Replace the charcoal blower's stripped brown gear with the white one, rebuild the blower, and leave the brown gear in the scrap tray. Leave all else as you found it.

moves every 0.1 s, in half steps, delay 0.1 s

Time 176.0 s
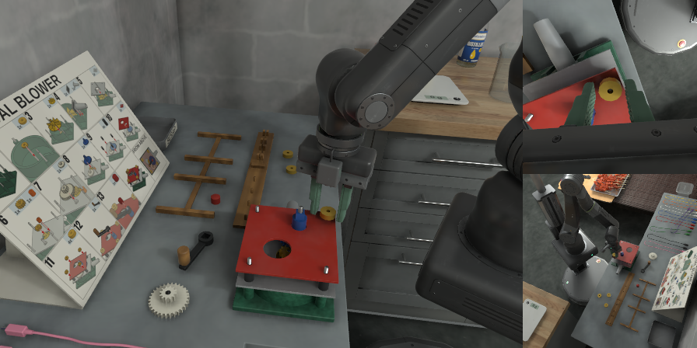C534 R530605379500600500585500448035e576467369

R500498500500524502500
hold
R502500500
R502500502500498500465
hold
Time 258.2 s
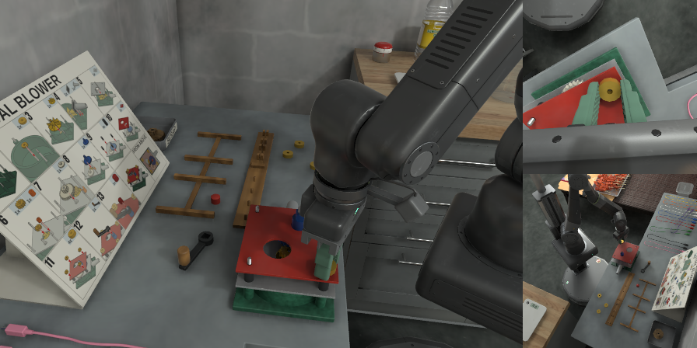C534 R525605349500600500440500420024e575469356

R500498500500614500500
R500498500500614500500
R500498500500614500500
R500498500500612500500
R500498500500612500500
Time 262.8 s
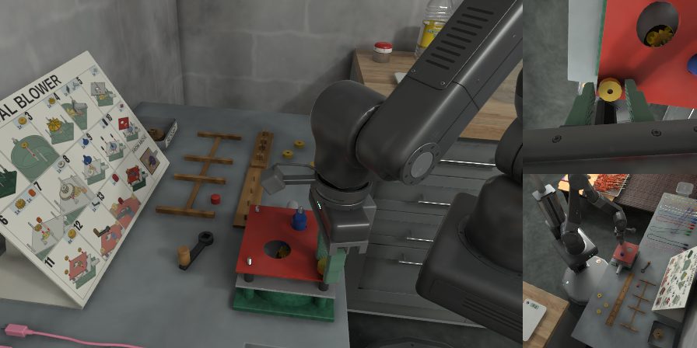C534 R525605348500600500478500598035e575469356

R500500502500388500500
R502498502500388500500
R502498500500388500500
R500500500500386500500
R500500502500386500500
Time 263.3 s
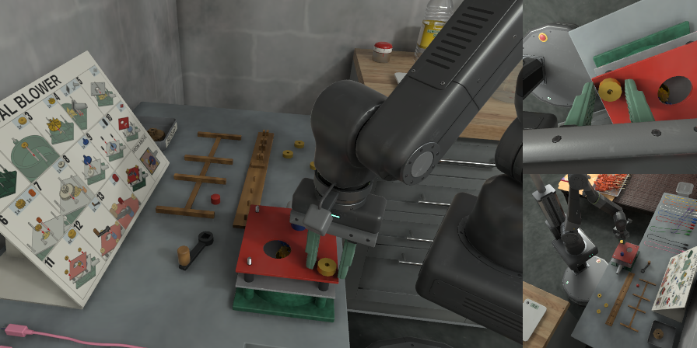C534 R525605348500600500404500529035e575469356

R500498502500388500500
R502498502500388500500
R502500502500388500500
R502500502500388500500
R500500502500388500500
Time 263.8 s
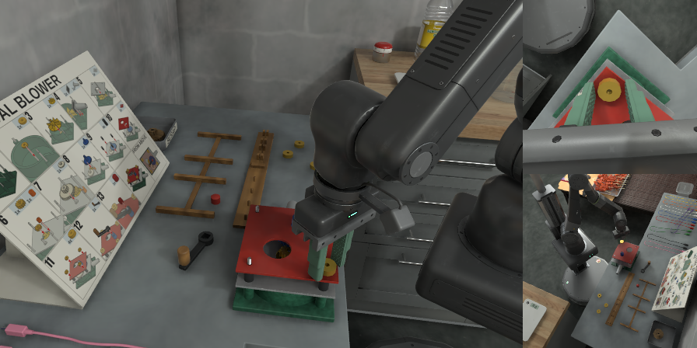C534 R525605348500600500427500431035e575469356

R500498502500386500500
R500498502500412500500
R502498502500458500500
hold
hold
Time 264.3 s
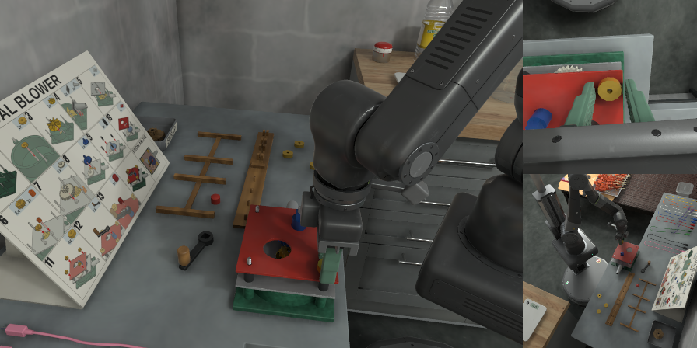C534 R525605348500600500491500400035e575469356

hold
R500500500500500500465
hold
hold
hold
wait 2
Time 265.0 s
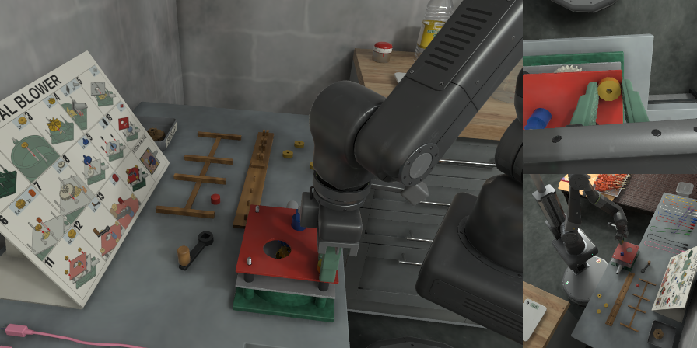C534 R525605349500600501491501400024e575469356

R502500502498526500500
R502500502498570500500
R502500502500602500500
R502500502500612500500
R502500500500612502500
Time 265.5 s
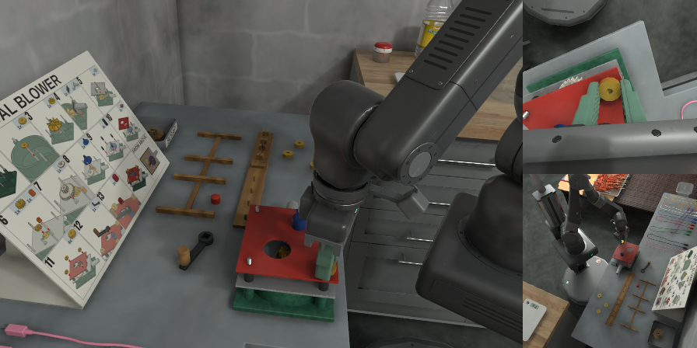C534 R525605349500600500449500414024e575469356

R502500500500612502500
R502500500500612500500
R502500500500612500500
R502500500500614500500
R500500500500614500500
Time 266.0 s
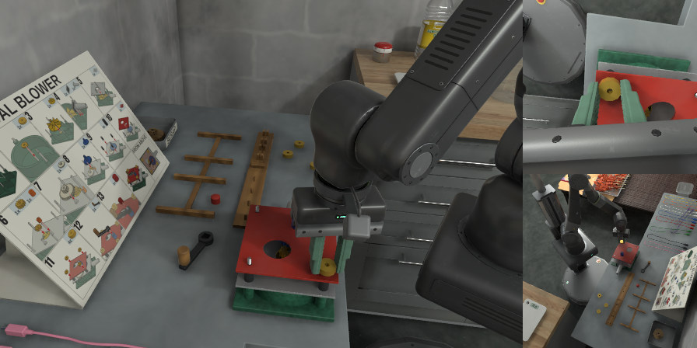C534 R525605349500600500400500502024e575469356

R500500500500612502500
R500500500500612502500
R500500500500612502500
R500500500500612502500
R500500500500614502500
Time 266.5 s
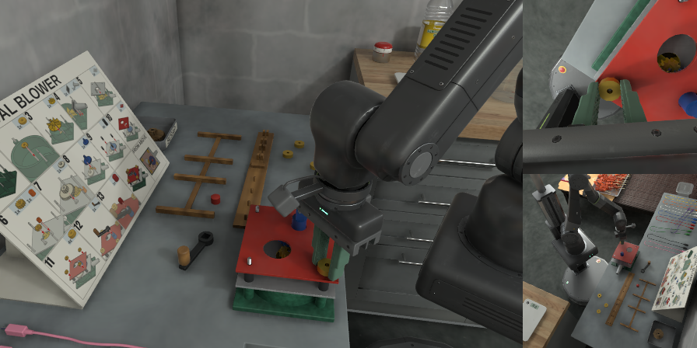C534 R525605349500600500453500588024e575469356

R500498500500614502500
R500498502500612502500
R500500502500612502500
R500500502500614500500
R500500502500614500500
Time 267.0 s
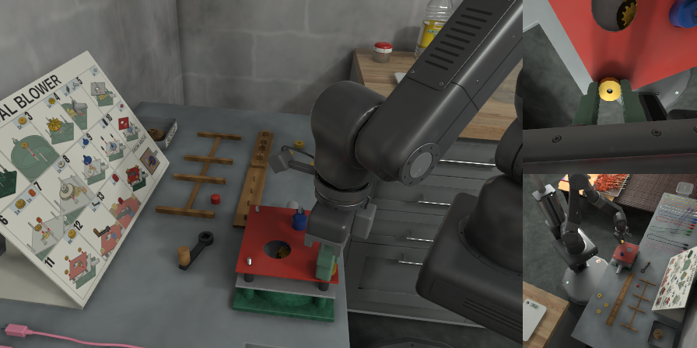C534 R525605348500600500554500584024e575469356

R500500502500612500500
R500498502500612500500
R500498502500612500500
R500498502500612500500
R500500502500614500500
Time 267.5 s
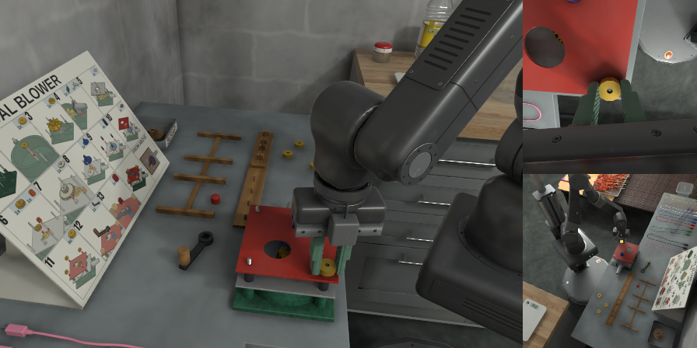C534 R525605348500600500600500495024e575469356

R500500502502614500500
R502500502502588500500
R502498502500542500500
hold
hold
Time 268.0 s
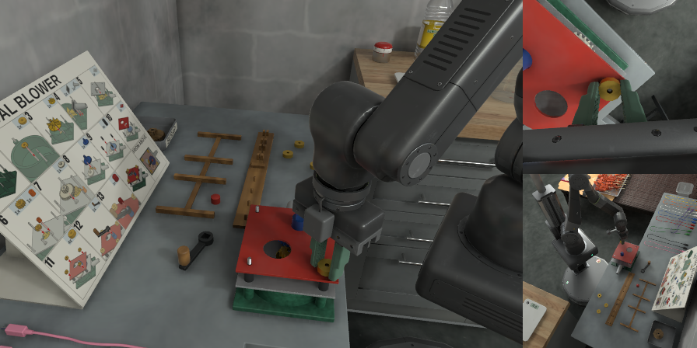C534 R525605348500600500564500423024e575469356

hold
hold
hold
R505498503
hold
hold
R505498503500500500511
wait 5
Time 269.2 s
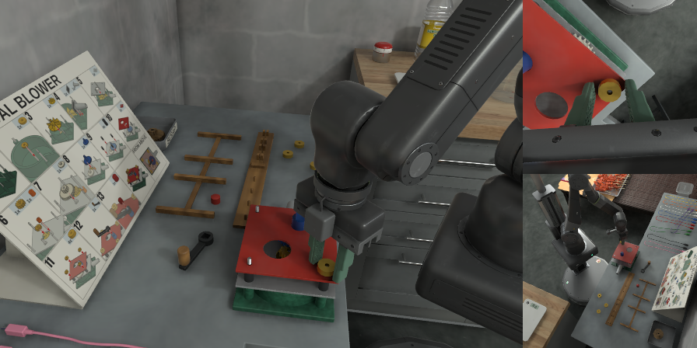C534 R525605349500600500564500423035e575469356

R500498500500476500500
R500498500500430500500
R500500500500398500500
R502500502500388500500
R502500502500388500500
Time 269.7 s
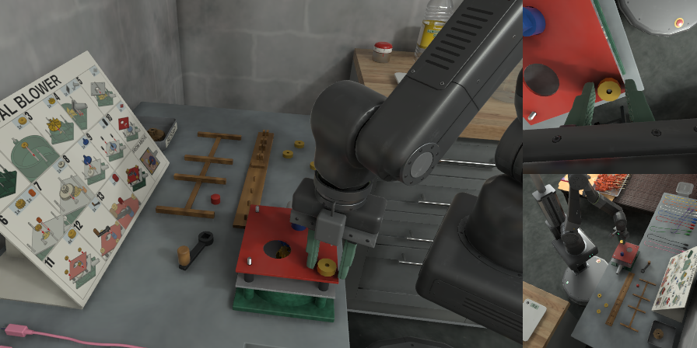C534 R525605348500600500595500468035e575469356

R502498502500388500500
R500498502500388500500
R500500502500388500500
R500500502500386500500
R502500500500386498500
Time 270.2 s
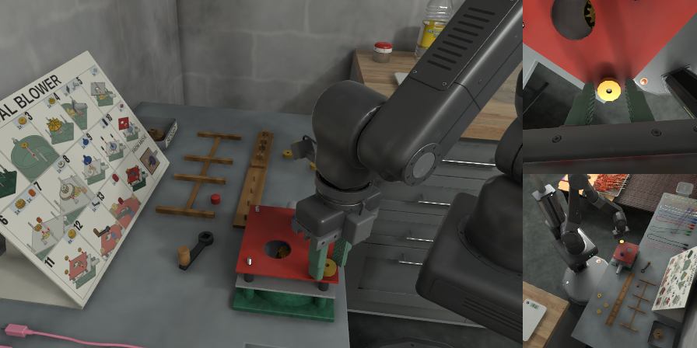C534 R525605349499600500575500567035e575469356

R502498500500388498500
R500498502500388500500
R500498502500388500500
R502500502500388500500
R502500502500386500500
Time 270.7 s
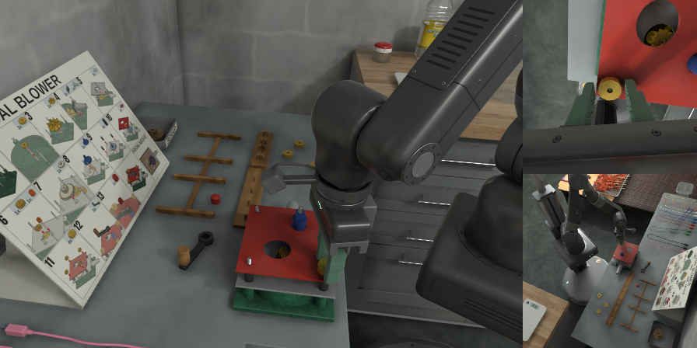C534 R525605348500600500479500598035e575469356

R502500502500386500500
R500498502500388500500
R500498502500388500500
R500500502500388500500
R502500502500388500500
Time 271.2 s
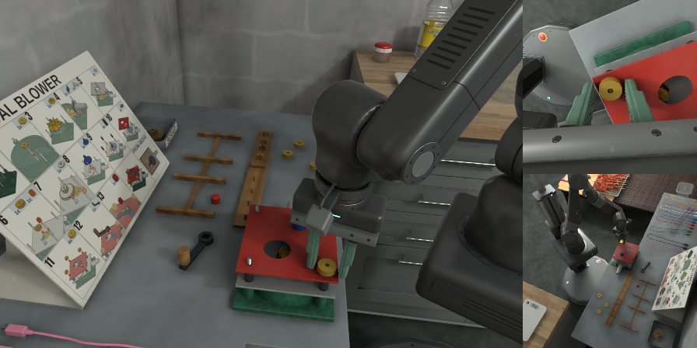C534 R525605349500600500404500529035e575469356

R502500502500388500500
R502498502500386500500
R500498500500386500500
R500498500500388500500
R500500502500388500500
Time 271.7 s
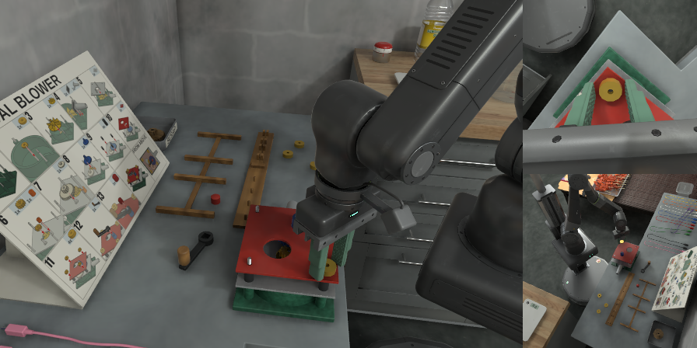C534 R525605348500600500428500431035e575469356

R502500502500388500500
R502500502500412500500
R502498502500458500500
R500498502500490500500
hold
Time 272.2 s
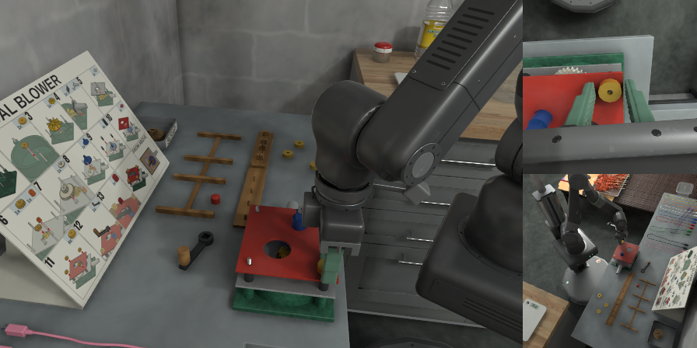C534 R525605348500600500491500400035e575469356

hold
hold
hold
R500500502
hold
hold
hold
R502500502500500500465
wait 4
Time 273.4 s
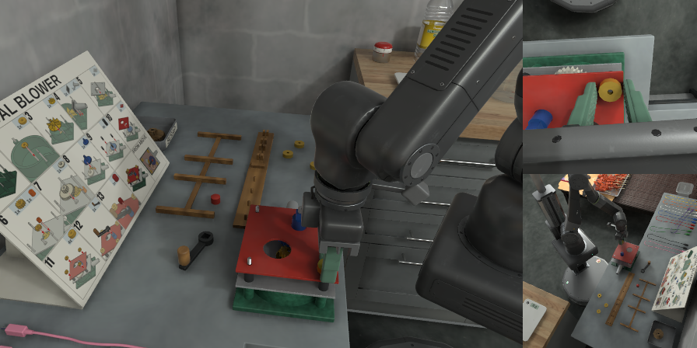C534 R525605348500600500491500400024e575469356

hold
R500500502500524500500
R500500502500570500500
R500500502500602500500
R500500502500612500500
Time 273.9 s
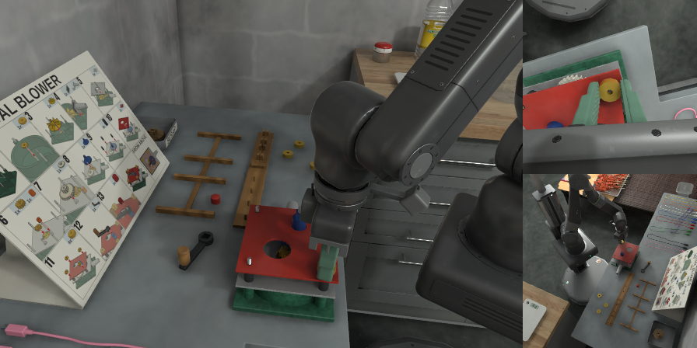C534 R525605348500600500458500409024e575469356

R500500502500612502500
R500500502500612502500
R500500502500612500500
R500500502500614500500
R501500504500614500500
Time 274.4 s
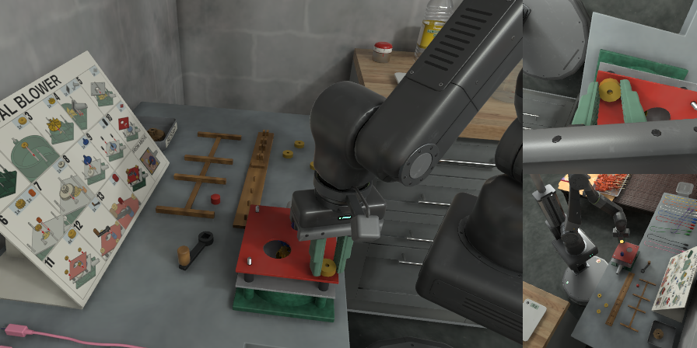C534 R525605348500600500400500492024e575469356

R501500504500612500500
R501500504500612500500
R503500504500612500500
R502500502500614500500
R502500502500614500500
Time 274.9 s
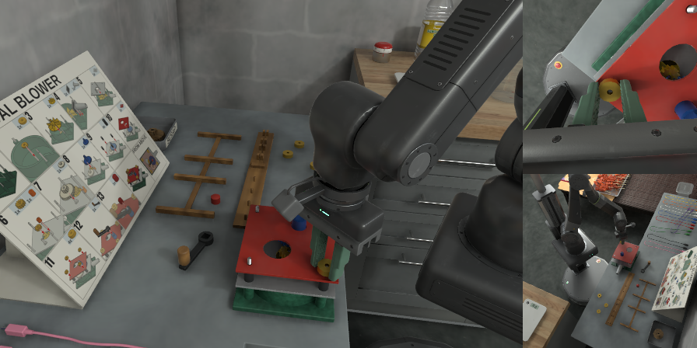C534 R525605348500600500444500583024e575469356

R502500502500612500500
R502500502500612500500
R502500502500614500500
R502500502500614500500
R502500502500612500500
